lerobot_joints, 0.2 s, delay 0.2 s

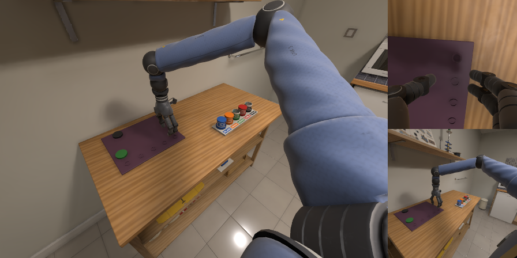R joints 112 30 -118 100 -72 16 -40, 785 -166 90, -2 -2 -100, -95 -30 2, 64, tips 0 -44 177, 15 42 178, -15 42 178. Torso joints 622. Base. Head -24 40. Camera 135 -40 627, 70 -31 -64, -41 -91 0
{"j1.pos": 112.0, "j2.pos": 30.2, "j3.pos": -118.4, "j4.pos": 100.2, "j5.pos": -71.5, "j6.pos": 16.0, "j7.pos": -39.9, "grip.pos": 42, "thumb_x.pos": 0.0, "thumb_y.pos": -44.0, "thumb_z.pos": 176.7, "index_x.pos": 15.2, "index_y.pos": 42.4, "index_z.pos": 178.0, "middle_x.pos": -15.2, "middle_y.pos": 42.4, "middle_z.pos": 177.9, "t1.pos": 621.9, "forward.pos": 0.0, "left.pos": 0.0, "turn_left.pos": 0.0, "pan.pos": -24.2, "tilt.pos": 39.8}

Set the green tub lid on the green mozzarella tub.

{"j1.pos": 109.5, "j2.pos": 22.3, "j3.pos": -114.9, "j4.pos": 98.3, "j5.pos": -71.5, "j6.pos": 16.0, "j7.pos": -33.0, "grip.pos": 42, "thumb_x.pos": 0.0, "thumb_y.pos": -44.0, "thumb_z.pos": 176.8, "index_x.pos": 15.2, "index_y.pos": 42.3, "index_z.pos": 178.0, "middle_x.pos": -15.2, "middle_y.pos": 42.8, "middle_z.pos": 177.9, "t1.pos": 621.4, "forward.pos": 0.0, "left.pos": 0.0, "turn_left.pos": 0.0, "pan.pos": -24.2, "tilt.pos": 39.8}
